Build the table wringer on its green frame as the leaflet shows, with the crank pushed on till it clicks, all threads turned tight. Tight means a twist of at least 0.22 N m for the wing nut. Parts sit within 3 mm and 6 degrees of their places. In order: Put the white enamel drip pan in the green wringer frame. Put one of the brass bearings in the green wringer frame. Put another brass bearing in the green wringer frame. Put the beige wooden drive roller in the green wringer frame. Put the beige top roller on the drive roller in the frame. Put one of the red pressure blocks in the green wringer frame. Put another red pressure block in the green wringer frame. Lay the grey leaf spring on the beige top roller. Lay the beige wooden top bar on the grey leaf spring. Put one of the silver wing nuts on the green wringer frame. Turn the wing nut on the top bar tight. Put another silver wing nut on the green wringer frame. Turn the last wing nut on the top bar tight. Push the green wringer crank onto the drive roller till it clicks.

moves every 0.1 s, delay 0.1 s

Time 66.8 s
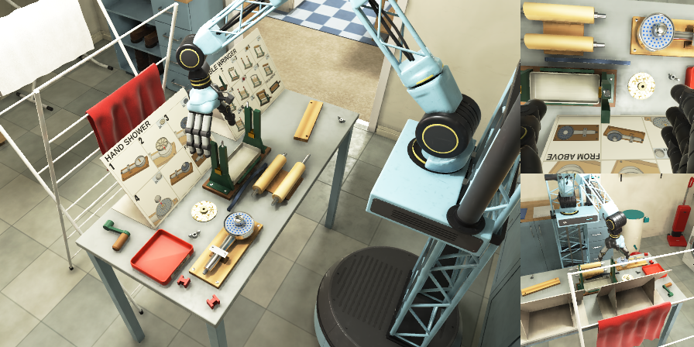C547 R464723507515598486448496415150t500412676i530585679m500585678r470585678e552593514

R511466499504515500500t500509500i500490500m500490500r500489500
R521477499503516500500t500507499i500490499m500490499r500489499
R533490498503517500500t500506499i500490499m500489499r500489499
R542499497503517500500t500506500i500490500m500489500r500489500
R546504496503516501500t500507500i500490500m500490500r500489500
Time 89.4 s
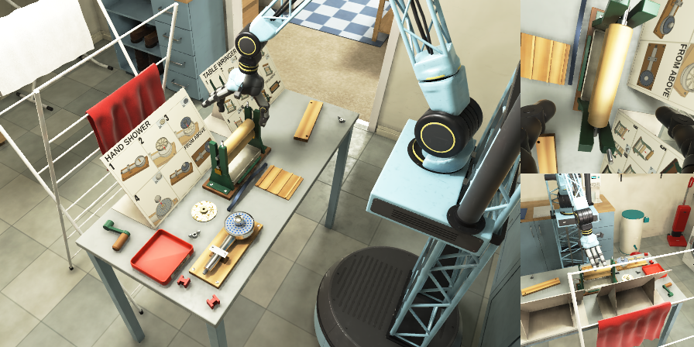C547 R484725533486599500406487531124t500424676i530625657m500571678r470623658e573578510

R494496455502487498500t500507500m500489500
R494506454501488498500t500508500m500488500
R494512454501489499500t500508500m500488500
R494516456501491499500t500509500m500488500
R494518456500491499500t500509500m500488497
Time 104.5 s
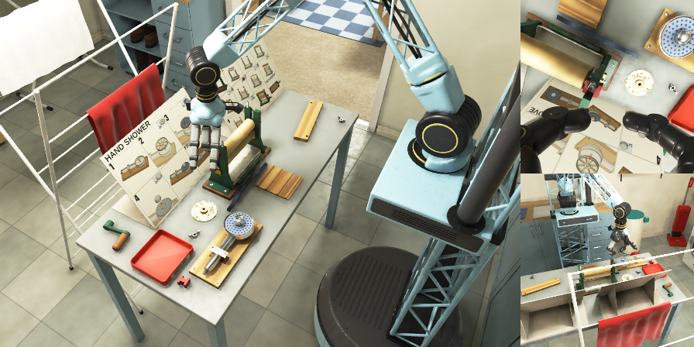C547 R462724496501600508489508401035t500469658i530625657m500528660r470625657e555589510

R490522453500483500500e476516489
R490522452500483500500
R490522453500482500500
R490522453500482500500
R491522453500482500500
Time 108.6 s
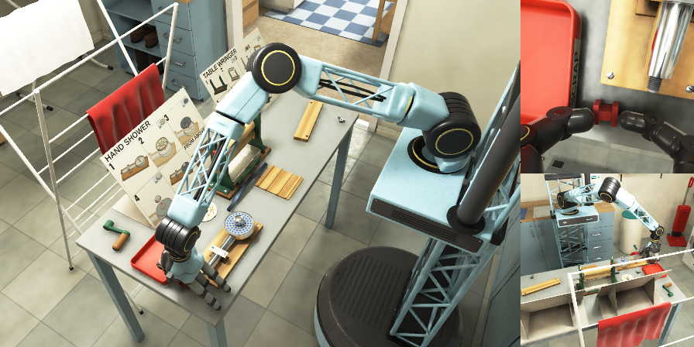C547 R444783409492599509590511458024t500474658i530625656m500522660r470625657e508641470

Rt500503500m500495500
Rt500500499i500499501m500498499r500499501
Rt500502498i500494505m500496497r500495505
Ri500493506m500495497r500493506
Rt500504498i500493506m500494497r500493506
Ri500492506m500494498r500492506
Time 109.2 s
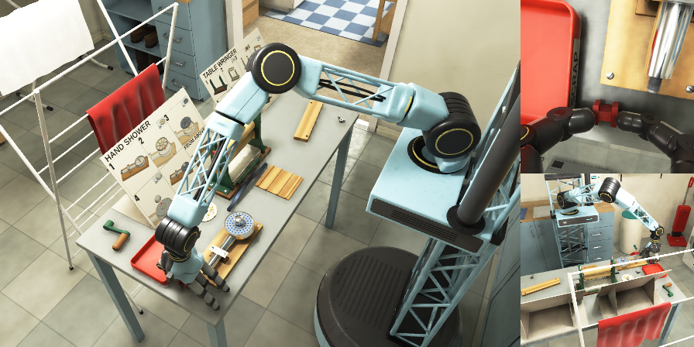C547 R444783409493599509590510458022t500474658i530620661m500519659r470620661e508641470

Ri500492506r500492506
Ri500492506r500492506
Ri500492505r500492505
Ri500492505r500492505
R500498501i500492505
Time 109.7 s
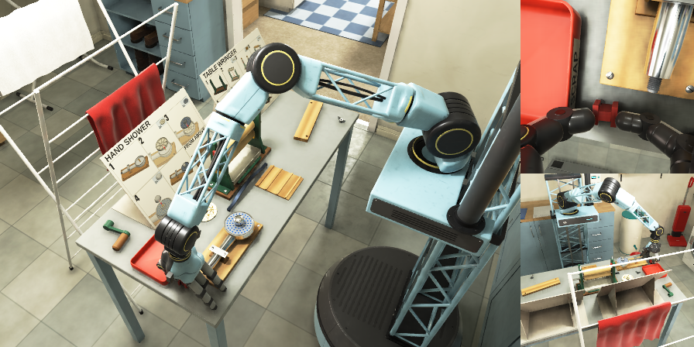C547 R444783408493599509590510458022t500474658i530609669m500519660r470609669e508642471

R500497501i500492505r500492505
R499494501
R499493501
R499495501
hold
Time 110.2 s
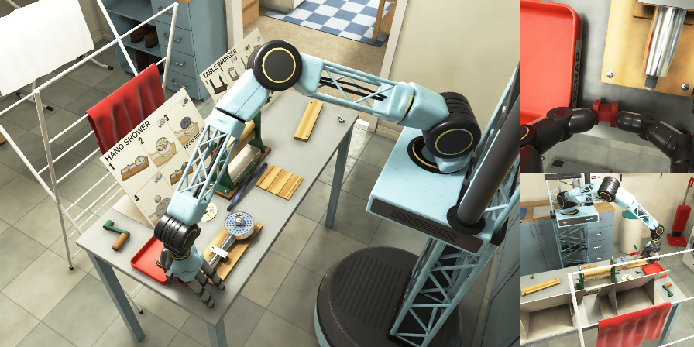C547 R444781409493599509590510458022t500474658i530606671m500519660r470602674e508640471

hold
R500485501500502500500e503492504
R500469501500506500500e507483506
R500454501500509500500
R500448501499511500500t500505498i500497501r500499500
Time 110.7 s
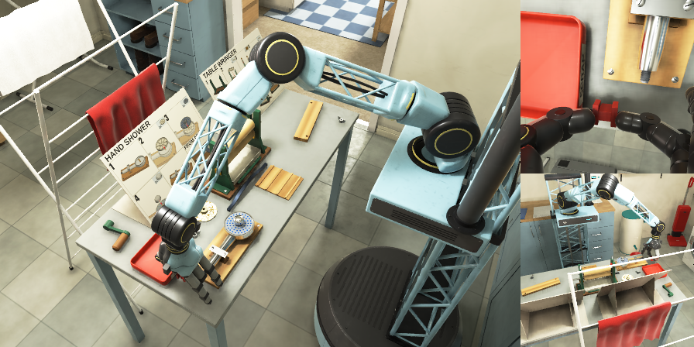C547 R444772409493599509588510453022t500474658i530602674m500519660r470602674e510636473

R502446506499513499500
R505448515499515499500i500498501r500498501
R508455527499515499500i500496501r500497501
R512464538500515499500e521470526
R515474546500515499500
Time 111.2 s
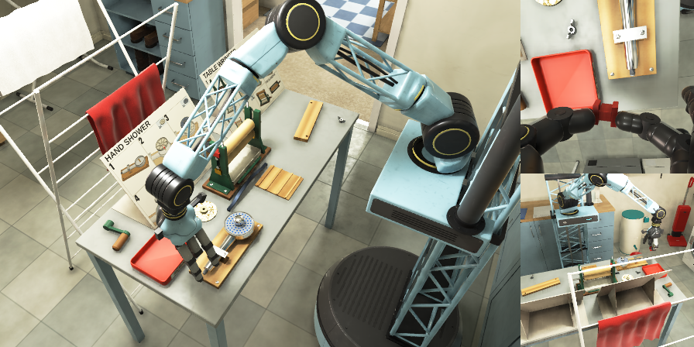C547 R447744420496600509571509430022t500474658i530596676m500519660r470598675e522614481

R517482550500514498500i500499501m500495498r500497501
R517485552500513498500
R517486553500513499500
R517486553500512499500
R517485552500512499500
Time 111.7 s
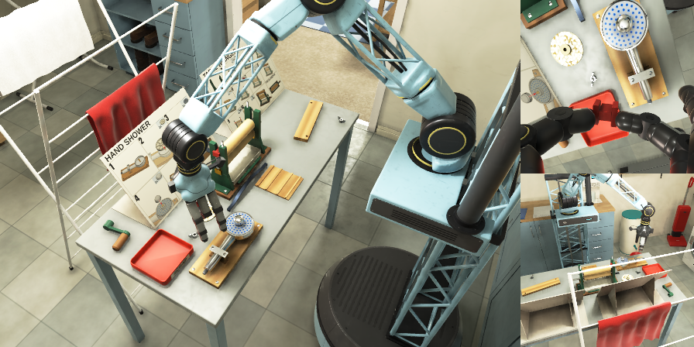C547 R456736444499600509553508416022t500474658i530595676m500519660r470595676e533603493

R517486552500513499500
R517486552500513499500e526484524
R517486551500513499500
R517485552500513499500
R517485551500513498500
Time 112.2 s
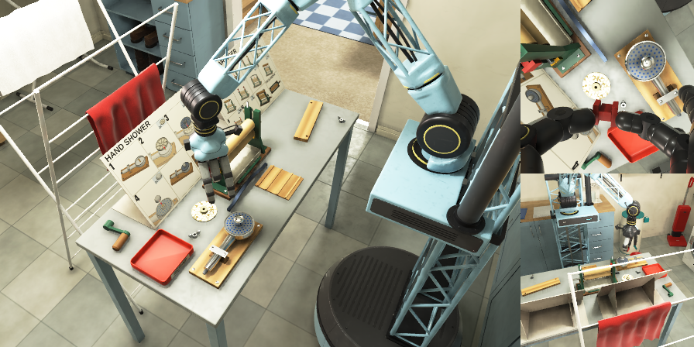C547 R465728472501600508531507405022t500474658i530595677m500519660r470595676e548593506

R517486551501512499500
R516487552501512499500
R517486551500513499500
R517485551500513499500
R517485552501513499500
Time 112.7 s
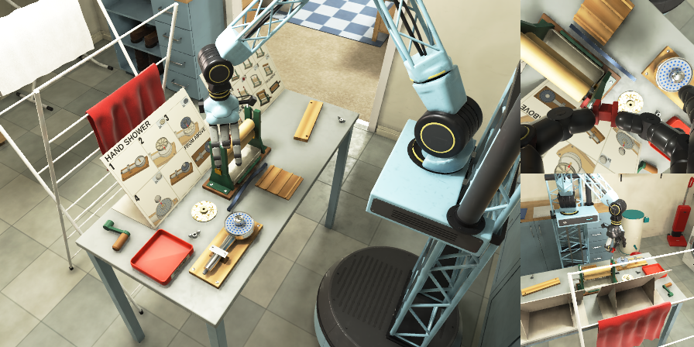C547 R475719503504600507506507400022t500474658i530595677m500519660r470595676e566584514

R517486551501513499500
R516486551501512499500
R516486551501512499500e518495511
R517486552501513499500e517496511
R518486552502513499500e516497509
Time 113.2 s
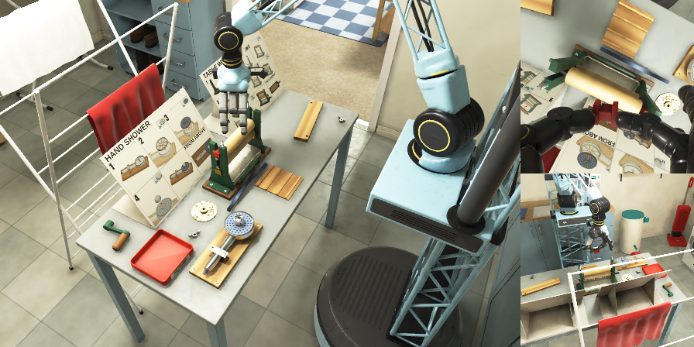C547 R485712531507599507482508402022t500474658i530595677m500519660r470595676e577580520

R517488550502513499500
R515499546502514499500
R513514541502515499500
R507529524501513499500
R503536508501511499500
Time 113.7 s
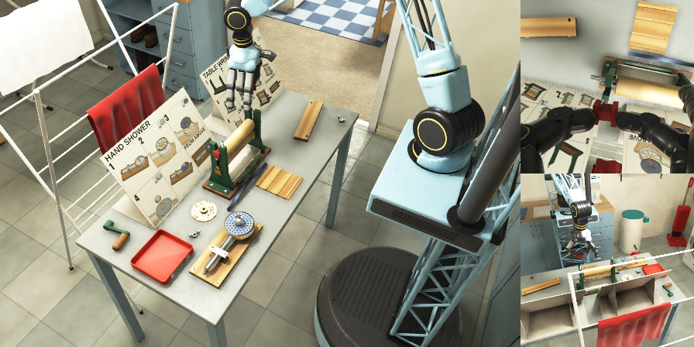C547 R492713553510599507459511409022t500474658i530595677m500519660r470595676e580581524

R500532500502507500500
R499523499501503500500
R500516499
R501513500
R500509500t500505497m500496499
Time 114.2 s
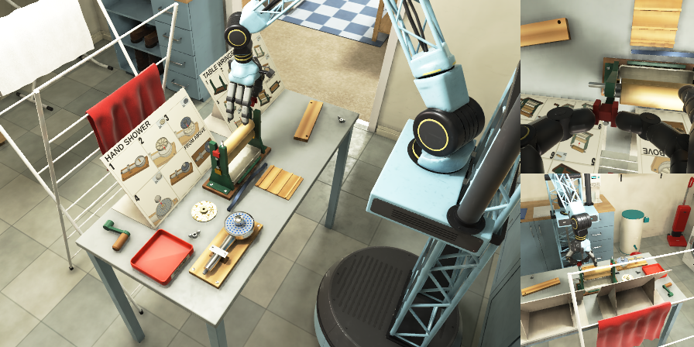C547 R492727554512599507451512414022t500474658i530595677m500519660r470595676e573587529

R500504500
hold
hold
hold
R501504499501501501500
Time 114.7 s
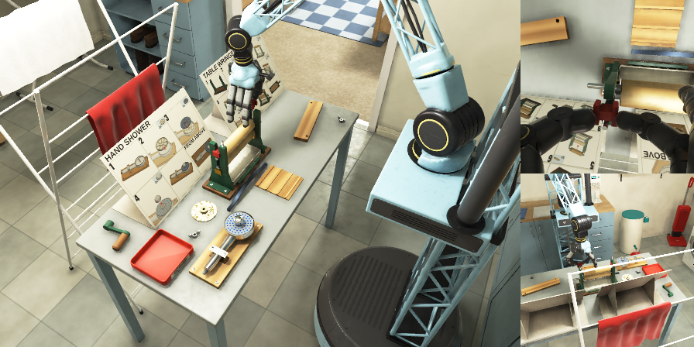C547 R492729554512599507451512413022t500475658i530595677m500520661r470595676e572588529

R501507499501501502500
R501506499
R500503500
R500502500
hold
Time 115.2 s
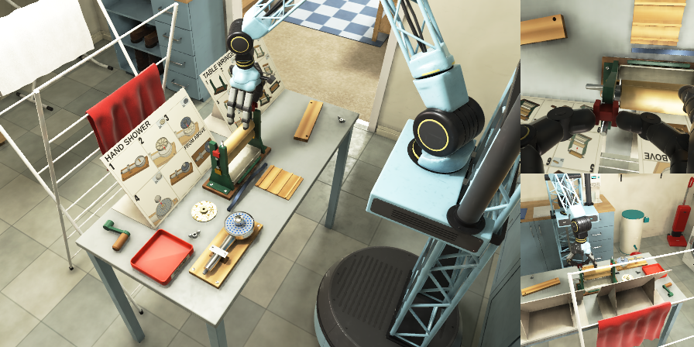C547 R492732553510599508450512414022t500475658i530595677m500520661r470595676e572588529

hold
R500501500
R500502500
R500502500
hold
hold
